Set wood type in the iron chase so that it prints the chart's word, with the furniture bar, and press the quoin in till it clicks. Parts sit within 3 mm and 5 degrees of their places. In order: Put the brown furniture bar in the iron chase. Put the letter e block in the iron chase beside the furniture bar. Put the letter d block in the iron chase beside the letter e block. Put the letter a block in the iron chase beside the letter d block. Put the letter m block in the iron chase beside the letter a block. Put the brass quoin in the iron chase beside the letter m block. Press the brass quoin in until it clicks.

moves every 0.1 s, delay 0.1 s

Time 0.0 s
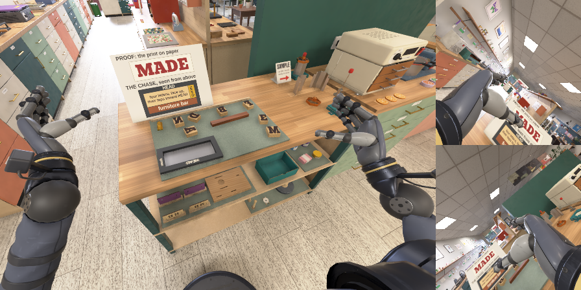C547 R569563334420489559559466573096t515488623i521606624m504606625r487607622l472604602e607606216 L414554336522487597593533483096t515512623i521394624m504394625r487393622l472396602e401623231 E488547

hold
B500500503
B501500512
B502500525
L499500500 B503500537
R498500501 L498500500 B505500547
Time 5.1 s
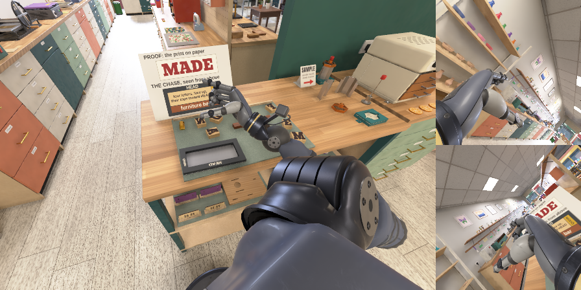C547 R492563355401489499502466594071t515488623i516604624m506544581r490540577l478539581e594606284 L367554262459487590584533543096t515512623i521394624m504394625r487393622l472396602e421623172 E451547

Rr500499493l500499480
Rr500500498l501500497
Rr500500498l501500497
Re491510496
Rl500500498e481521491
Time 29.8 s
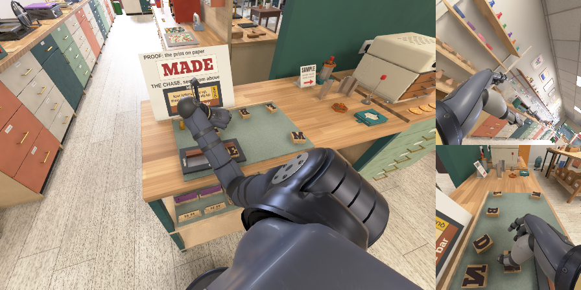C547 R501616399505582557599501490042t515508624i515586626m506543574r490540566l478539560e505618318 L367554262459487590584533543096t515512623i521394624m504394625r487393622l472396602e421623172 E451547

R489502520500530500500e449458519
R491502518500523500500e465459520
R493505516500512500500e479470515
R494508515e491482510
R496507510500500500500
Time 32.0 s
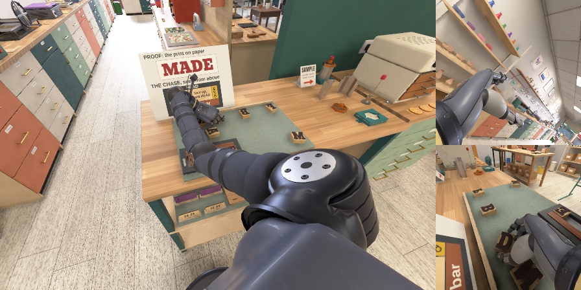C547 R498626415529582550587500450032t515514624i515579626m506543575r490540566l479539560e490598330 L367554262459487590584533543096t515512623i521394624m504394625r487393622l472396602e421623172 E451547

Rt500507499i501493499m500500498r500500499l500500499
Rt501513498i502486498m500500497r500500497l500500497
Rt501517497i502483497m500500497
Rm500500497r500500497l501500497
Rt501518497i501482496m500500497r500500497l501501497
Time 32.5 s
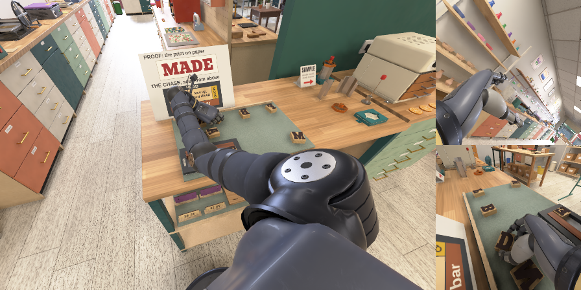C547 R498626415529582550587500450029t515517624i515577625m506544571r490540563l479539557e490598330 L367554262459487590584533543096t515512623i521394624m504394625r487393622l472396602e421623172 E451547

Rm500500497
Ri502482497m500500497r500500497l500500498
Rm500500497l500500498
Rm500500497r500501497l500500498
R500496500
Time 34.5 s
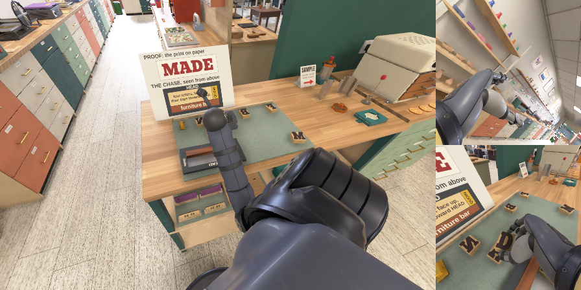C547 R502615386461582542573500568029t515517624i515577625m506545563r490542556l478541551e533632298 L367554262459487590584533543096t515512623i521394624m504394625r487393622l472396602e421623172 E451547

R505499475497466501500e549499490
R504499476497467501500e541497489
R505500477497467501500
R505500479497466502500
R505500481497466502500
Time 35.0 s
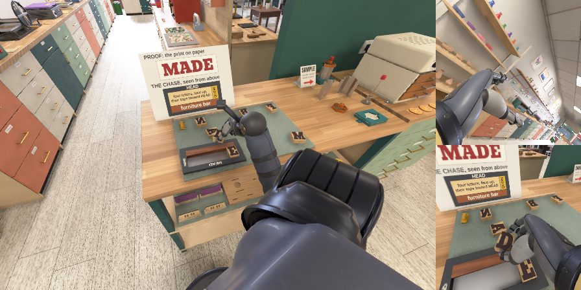C547 R503615371444583506518505598029t515517624i515577625m506545563r490542556l478541551e556629293 L367554262459487590584533543096t515512623i521394624m504394625r487393622l472396602e421623172 E451547

R504500482497468501500
R503501483497474501500
R503502484498480501500
R502506484499489501500
R502508485
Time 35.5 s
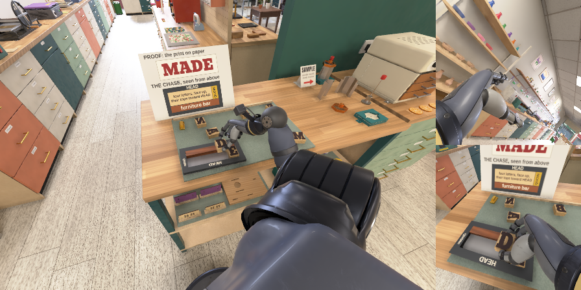C547 R505616360447582479475508596029t515517624i515577625m506545563r490542556l478541551e566626292 L367554262459487590584533543096t515512623i521394624m504394625r487393622l472396602e421623172 E451547

R501506490
R501503496
hold
hold
hold
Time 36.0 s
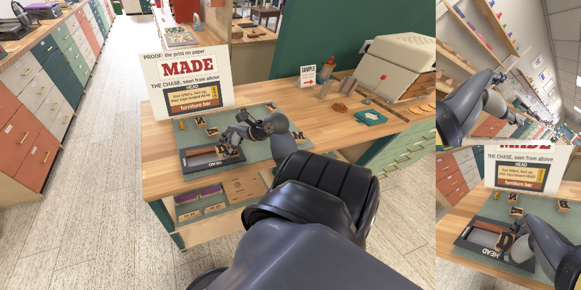C547 R505618357446582479475509596029t515517624i515577625m506545563r490542556l478541551e566627288 L367554262459487590584533543096t515512623i521394624m504394625r487393622l472396602e421623172 E451547

hold
R500504502498499500500
R500509504497499499500
R501510504
R501507502499500500500
R500504502
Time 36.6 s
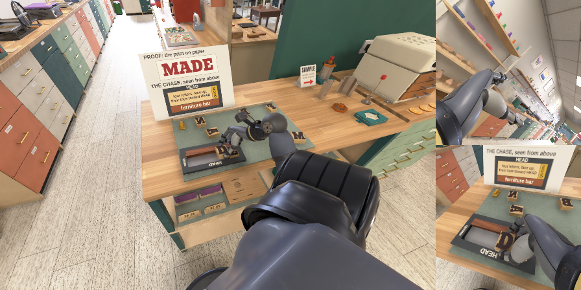C547 R505621359447581476474511596029t515517624i515577625m506545563r490542556l478541551e566626288 L367554262459487590584533543096t515512623i521394624m504394625r487393622l472396602e421623172 E451547

R499502503501500500500
R500502501505500501500
R502503499508500502500
R504502498507500502500
R504502499504501502500
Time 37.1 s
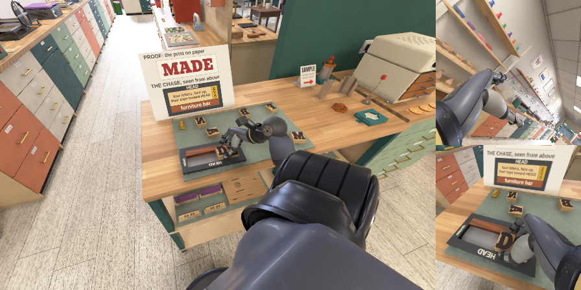C547 R506623359446582482473504596029t516516624i515576625m506545563r490542556l478541551e565627283 L367554262459487590584533543096t515512623i521394624m504394625r487393622l472396602e421623172 E451547

R502503499503501501500
R500503499503500501500
hold
hold
hold
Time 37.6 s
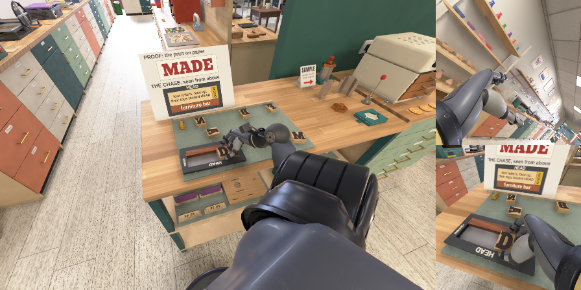C547 R507624359444582486474499597029t516516624i516576625m506545563r490542556l478541551e565628279 L367554262459487590584533543096t515512623i521394624m504394625r487393622l472396602e421623172 E451547

R499501499t501510499i500492499
Rt500501500i500501500
Rt500498500i500501500
Rt500497500i500503500
Rt500497500i500503500
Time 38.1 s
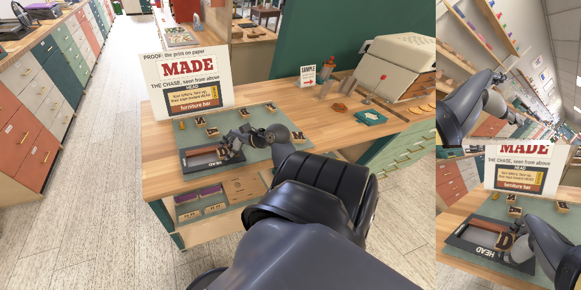C547 R506624359444582486474499597033t516514624i516578625m506545563r490542556l478541551e565628279 L367554262459487590584533543096t515512623i521394624m504394625r487393622l472396602e421623172 E451547

Rt500497500i500504500
Ri500504500
Ri500504500
R500499501i500504500
R500496501
R499490502i499501500m500500502r500499501l500499501
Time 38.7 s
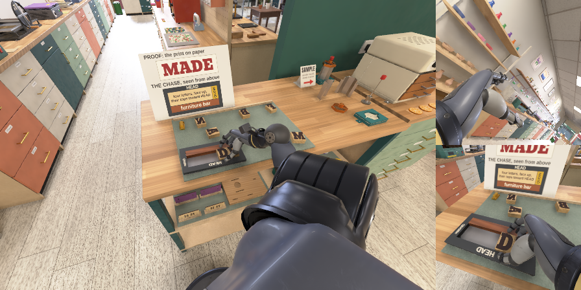C547 R506623359444582486474499597038t515511624i516583625m506545563r490542556l478541551e565628280 L367554262459487590584533543096t515512623i521394624m504394625r487393622l472396602e421623172 E451547

R498482505i499499500m500499506r500498503l501498503
R497482508504495498500t500497500i500502500r500499506l501498505
R496489510510487495500i500502500m500500506
R495496511515480492500m500500506r500500503
R495498510518477491500r500500502l500500502
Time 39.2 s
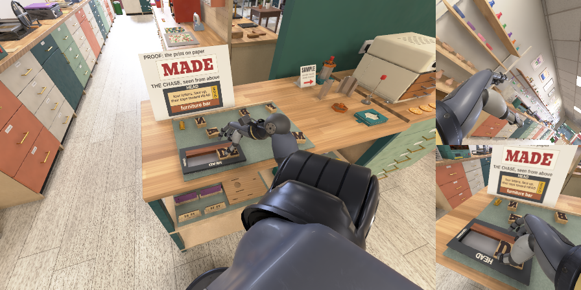C547 R505617363450586487461491592041t515509624i515585625m506544570r490541562l479539556e569625291 L367554262459487590584533543096t515512623i521394624m504394625r487393622l472396602e421623172 E451547

R495498510519475491500m500500503r500500502e511490519
R494498511519475491500r500500502l500500502
R493498513519475491500r500500502
R493500514519475491500r500500502l501500502
R494500514519476491500
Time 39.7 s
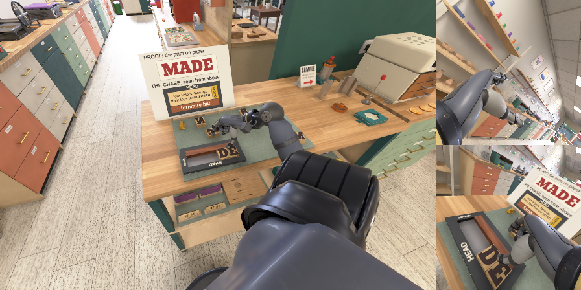C547 R502616369470595501421475557042t516508624i515585625m506544574r490540565l478539558e575617303 L367554262459487590584533543096t515512623i521394624m504394625r487393622l472396602e421623172 E451547

R494500513519476491500
R494499512520475491500
R494500512520475491500
R495501511519475491500
R496501509519475491500
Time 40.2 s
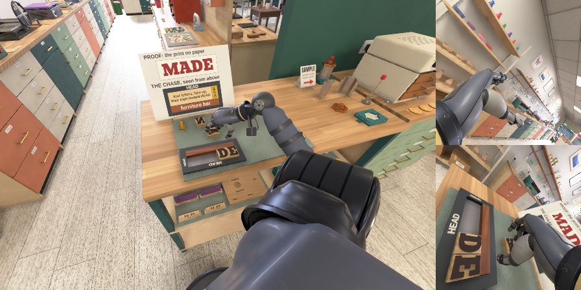C547 R500617377482595525402480505042t516508624i515585625m506544574r490540566l479539560e578609315 L367554262459487590584533543096t515512623i521394624m504394625r487393622l472396602e421623172 E451547

R496502510517478492500
R495503514514481493500
R495505515512485494500
R495506512509489496500
R497506508505493498500
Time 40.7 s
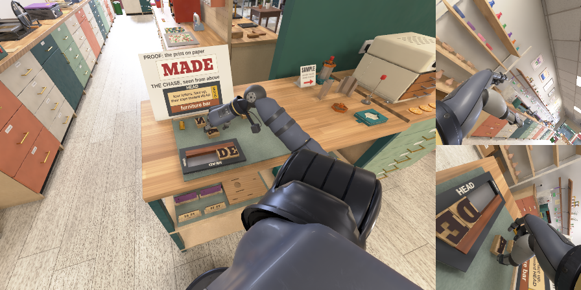C547 R497618385482588544406498466042t516508624i515585625m506544574r490540566l479539560e578603323 L367554262459487590584533543096t515512623i521394624m504394625r487393622l472396602e421623172 E451547

R499503504502497499500
hold
hold
R498506505
R496512510500499500500
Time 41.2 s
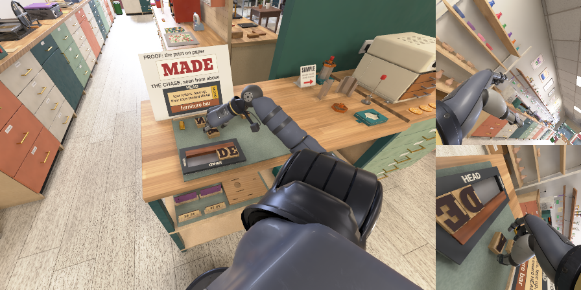C547 R496620387481587546407500462042t516508624i515585625m506544574r490540566l479539560e577603324 L367554262459487590584533543096t515512623i521394624m504394625r487393622l472396602e421623172 E451547

R497513509
R498512506t500503500i500497500
R499509503t500504500i500495500
R500507500t500503500i500498500
Rt500505500i500495500
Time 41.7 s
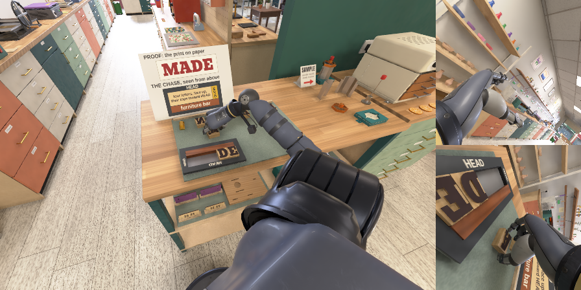C547 R495626391481587546408500461037t516511624i515582625m506544574r490540566l479539560e575604324 L367554262459487590584533543096t515512623i521394624m504394625r487393622l472396602e421623172 E451547

R500501500t499500500i500501500
hold
Rt500506500i500495500
Rt500510500i500493500
Rt500502500i500498500
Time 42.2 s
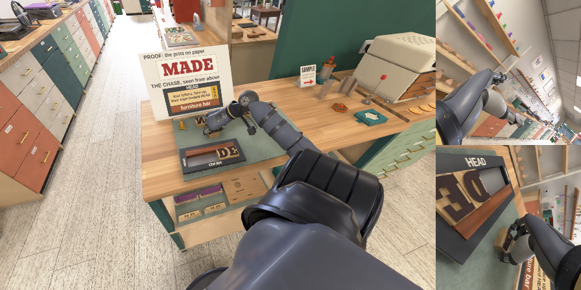C547 R495627390481587546408500461030t515516625i515578625m506544574r490540566l479539560e575604324 L367554262459487590584533543096t515512623i521394624m504394625r487393622l472396602e421623172 E451547

Rt501506499i501493499m500500499r500500499l500500499
Rt501512498i501486498m500500497r500500497l500500497
Rt501517497i501483497
Rm500500497r500500497l501500497
Rt501518497i502482497m500500497r500500497
Rm500500497l501501498
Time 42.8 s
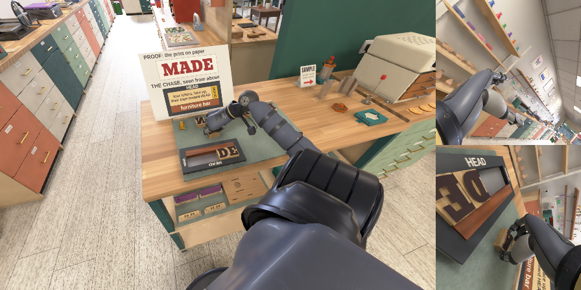C547 R495627390481587546408500461029t515517624i515577625m506544570r490540562l479539556e575604324 L367554262459487590584533543096t515512623i521394624m504394625r487393622l472396602e421623172 E451547

Rm500500497r500500497l500501498
hold
R500497500m500500497r500501497l500500498
R500493500
R500486499m500500497r500501498l500501498
R500478499e499495506
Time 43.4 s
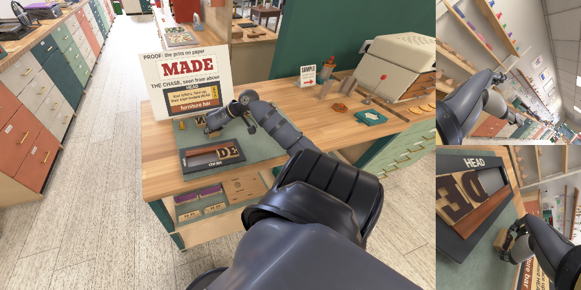C547 R495624390481587546408500461029t515517624i515577625m506544565r490541558l479540553e575603325 L367554262459487590584533543096t515512623i521394624m504394625r487393622l472396602e421623172 E451547

R499477494500505500500
R498481486500513499500m500501499r500501499l500501499
R498488481499522498500
R497494480499530498500e500510489
R496498480499533498500e494514490
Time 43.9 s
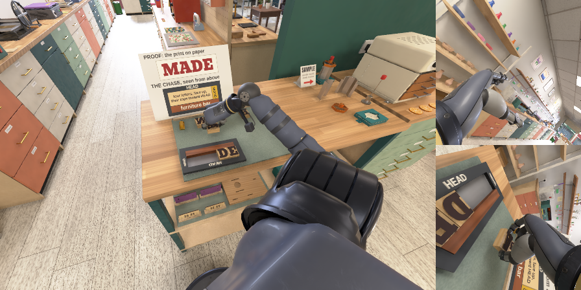C547 R495615384494587548401502485029t515517624i515577625m506545563r490542556l478542551e577604323 L367554262459487590584533543096t515512623i521394624m504394625r487393622l472396602e421623172 E451547

R496499479499534499500e488515494
R496500478499534499500e482515498
R497500478499534498500e475514503
R497499478500535498500e468513507
R497499479500535498500e462513509
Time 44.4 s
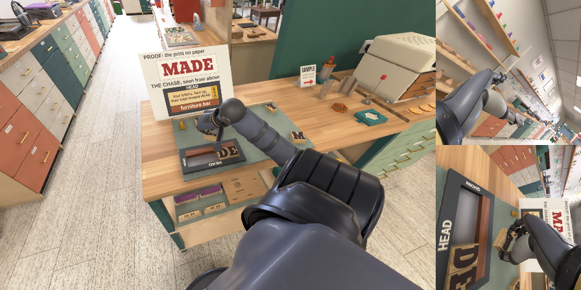C547 R494615372526588540412505547029t515517624i515577625m506545563r490542556l478542551e565612322 L367554262459487590584533543096t515512623i521394624m504394625r487393622l472396602e421623172 E451547

R497499483499529498500
R498499490499518499500
R499500495499511499500
R500501496499509499500
R493498495500507500500e502480523
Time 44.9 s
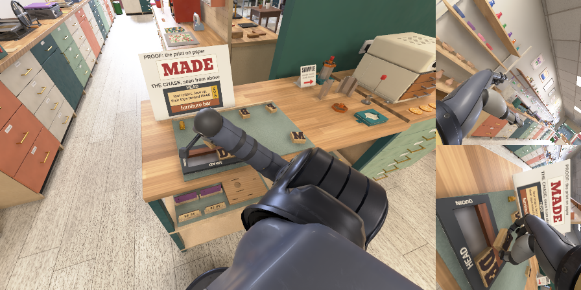C547 R494615365541588526438506578029t515517624i515577625m506545563r490542556l478542551e553616325 L367554262459487590584533543096t515512623i521394624m504394625r487393622l472396602e421623172 E451547

R494498496500507500500e523444548
R503502497499509498500e525434549
R507503497498510498500e513448534
R502501495499510500500e501454527
R498500492499510500500e494452526
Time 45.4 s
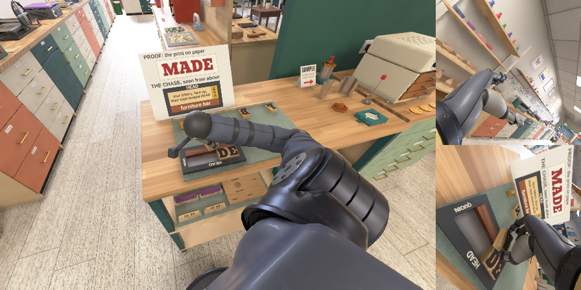C547 R493615362546587518451508587029t515517624i515577625m506545563r490542556l478542551e559588345 L367554262459487590584533543096t515512623i521394624m504394625r487393622l472396602e421623172 E451547

R499501491499511500500e491452523
R501502491499511500500e490455519
R502505489499511500500e484463514
R501508487499510499500e482472511
R500506490500507499500e486483507
